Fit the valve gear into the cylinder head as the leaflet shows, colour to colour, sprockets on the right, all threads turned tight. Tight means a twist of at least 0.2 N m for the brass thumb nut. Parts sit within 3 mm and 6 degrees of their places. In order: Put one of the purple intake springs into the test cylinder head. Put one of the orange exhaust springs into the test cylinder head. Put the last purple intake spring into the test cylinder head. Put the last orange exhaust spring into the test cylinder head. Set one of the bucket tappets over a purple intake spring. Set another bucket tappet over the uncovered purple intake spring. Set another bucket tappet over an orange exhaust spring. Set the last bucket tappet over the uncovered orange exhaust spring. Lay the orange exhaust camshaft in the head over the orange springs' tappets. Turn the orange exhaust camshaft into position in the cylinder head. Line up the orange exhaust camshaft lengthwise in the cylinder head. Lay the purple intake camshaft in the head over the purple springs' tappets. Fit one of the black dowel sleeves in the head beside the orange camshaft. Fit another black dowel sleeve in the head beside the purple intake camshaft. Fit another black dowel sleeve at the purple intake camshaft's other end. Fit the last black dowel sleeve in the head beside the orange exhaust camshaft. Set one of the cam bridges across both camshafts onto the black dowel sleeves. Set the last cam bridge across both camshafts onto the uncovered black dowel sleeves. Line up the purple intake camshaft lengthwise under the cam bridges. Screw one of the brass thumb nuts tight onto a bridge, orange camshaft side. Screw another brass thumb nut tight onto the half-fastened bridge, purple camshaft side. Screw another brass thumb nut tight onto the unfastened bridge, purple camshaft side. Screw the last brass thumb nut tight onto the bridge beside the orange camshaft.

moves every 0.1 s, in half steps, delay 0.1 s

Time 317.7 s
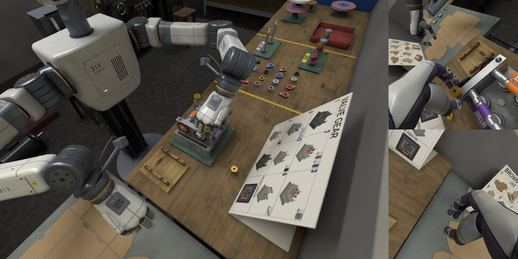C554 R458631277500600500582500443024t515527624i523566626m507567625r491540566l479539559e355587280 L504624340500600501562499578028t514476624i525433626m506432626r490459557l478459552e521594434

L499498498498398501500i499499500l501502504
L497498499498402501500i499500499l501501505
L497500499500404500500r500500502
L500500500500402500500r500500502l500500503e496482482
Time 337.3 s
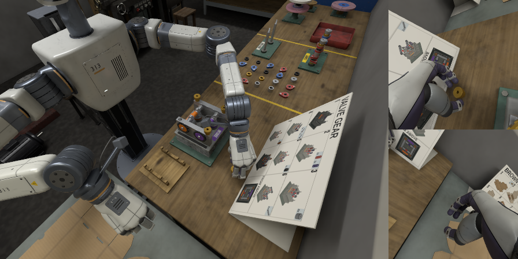C554 R458631277500600500582500443024t515527624i523566626m507567625r491540566l479539559e355587280 L527657320500600500486500599034t515478625i524428625m506429625r490460566l478461559e518598426

L500506500
hold
Lt500494500i500505500m500504500
hold
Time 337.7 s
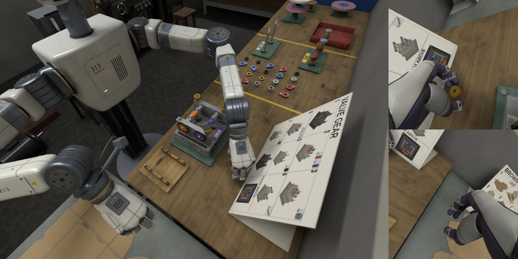C554 R458631277500600500582500443024t515527624i523566626m507567625r491540566l479539559e355587280 L527659320500600500486500599034t515478625i524428625m506429625r490460566l478461559e518599425

Li500505500m500504500
Lt499495500i500505500m500504500
Lt499496500i500505500m500504500
Lt500496500i500506500m500504500
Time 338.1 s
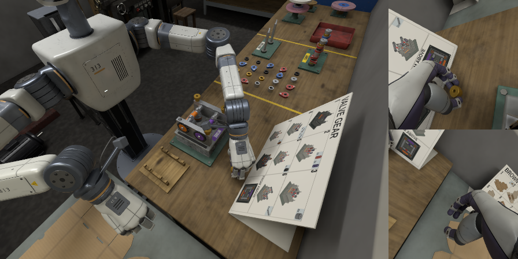C554 R458631277500600500582500443024t515527624i523566626m507567625r491540566l479539559e355587280 L527659320500600500486500599024t516472625i524433625m506433625r490460566l478461559e518599425

Lt500499500i500501500m501500500
Lt501494498i499502499m500501499
Lt501489497i499504499m500503499r500500498l501500498
Lt501487496i499506498m499505498r500500497
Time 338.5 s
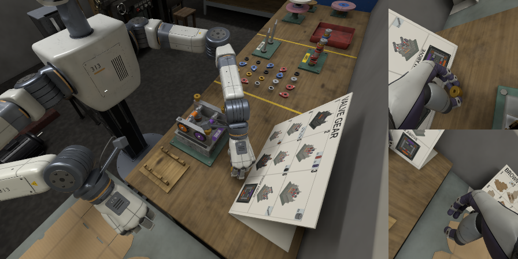C554 R458631277500600500582500443024t515527624i523566626m507567625r491540566l479539559e355587280 L527659320500600500486500599020t515471625i524436626m507435625r490460566l478461559e518599426

L498496501t501489497l501499497
L494474505500494500500t501489497i499507498m500506498r500500497
L487446511500488500500r500500497l501500498
L477422518500476500500r500500497l500500498
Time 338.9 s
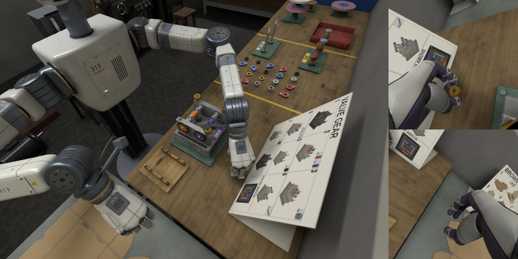C554 R458631277500600500582500443024t515527624i523566626m507567625r491540566l479539559e355587280 L527658321500600500485500599018t515469624i524436626m506435625r490460563l479460556e518598426

L468406525500468500500
L462400527500464500500r500500497l500500498e500424527
L463400529500462500500e494424521
L462398527500462500500r500499498l500499498e490428512
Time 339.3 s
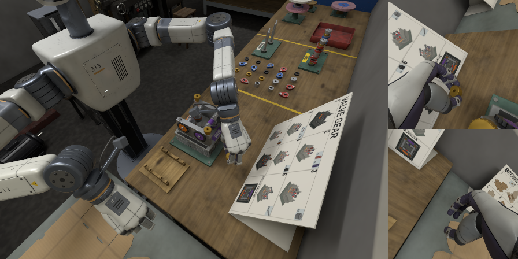C554 R458631277500600500582500443024t515527624i523566626m507567625r491540566l479539559e355587280 L521640325500600500466501594018t515469624i524437626m506436625r490460560l479460554e519586431

L463402529501462502500e486434509
L458408532501462502500e484434508
L450422538501462502500t502489497r499499499l500499499e483440506
L436448547500464500500e483448506
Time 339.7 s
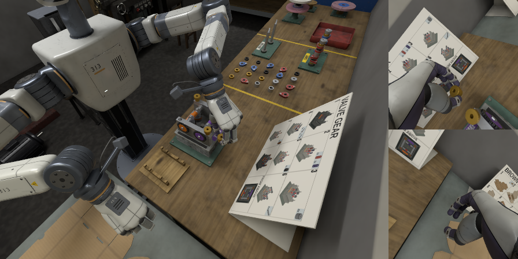C554 R458631277500600500582500443024t515527624i523566626m507567625r491540566l479539559e355587280 L513620332500600499441501581018t515469624i524437626m506436625r490459558l478459552e517572434

L423474557500462500500e483454506
L417498563503462501500r500499499l500500499e485464501
L414512566503462501500e485470492
L413522564503464501500e483474484
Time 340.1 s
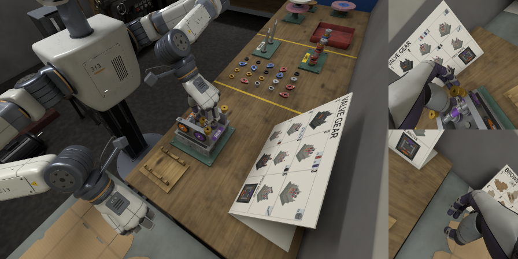C554 R458631277500600500582500443024t515527624i523566626m507567625r491540566l479539559e355587280 L499613343501600499422501562018t515469624i524437626m506436625r490459557l478458551e513562435

L419528562501466502500e481478476
L437532549501472502500
L458530532503480501500
L477522516
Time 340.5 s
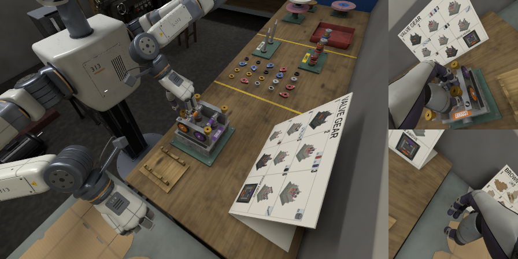C554 R458631277500600500582500443024t515527624i523566626m507567625r491540566l479539559e355587280 L483618355501600499409502542018t515469624i524437626m506436625r490458556l478458551e510558432

hold
L498502501501500502500
L500500500
hold
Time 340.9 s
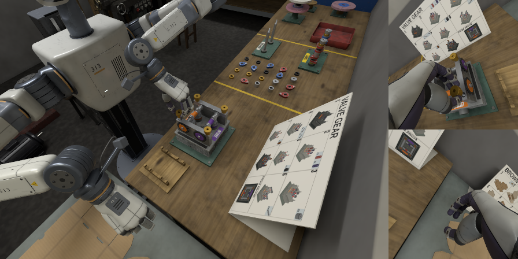C554 R458631277500600500582500443024t515527624i523566626m507567625r491540566l479539559e355587280 L480620357501600500408501538018t515469624i524437626m506436625r490458556l478458551e510558429

hold
L497504499
L497508499
L497514499
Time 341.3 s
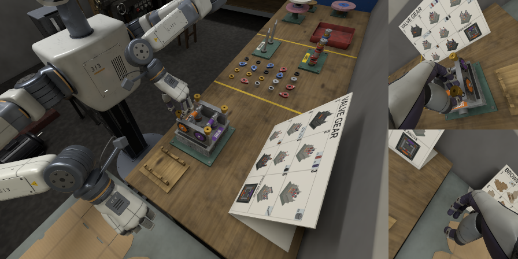C554 R458631277500600500582500443024t515527624i523566626m507567625r491540566l479539559e355587280 L480621357500600500408500538018t515469624i524437626m506436625r490458556l478458551e510558429

L498518501
L498514501
hold
hold
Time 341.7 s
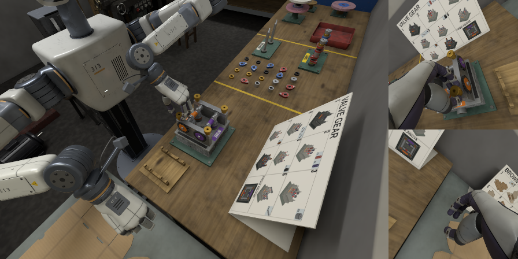C554 R458631277500600500582500443024t515527624i523566626m507567625r491540566l479539559e355587280 L480624357500600500408500538018t515469624i524437626m506436625r490458556l478458551e510560428

L499502498500524500500
L500502500500552500500
L500500500500580500500e531526576
L500500500500598500500
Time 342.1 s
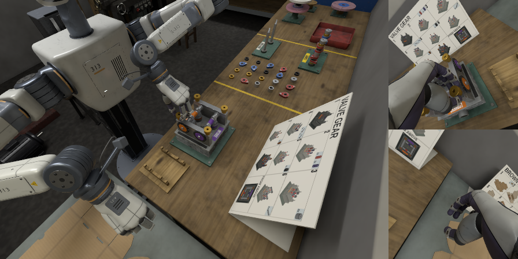C554 R458631277500600500582500443024t515527624i523566626m507567625r491540566l479539559e355587280 L479624357500600500419500559018t515469624i524437626m506436625r490458556l478458551e512561432

L500502500500604500500
L500502500499606503500e526552585
L500500500498602501500
L500502500498596501500
